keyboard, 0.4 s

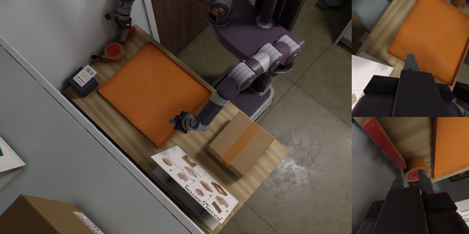R -424 1712 1026, -28 88 -39, 59 -16 -79, 42. L -124 1618 487, -58 77 27, 41 -1 91, 0. Base. Camera 2649, -6 95 30, 100 7 0

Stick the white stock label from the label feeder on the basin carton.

R> a4 r17 s31 k11 e12 l2
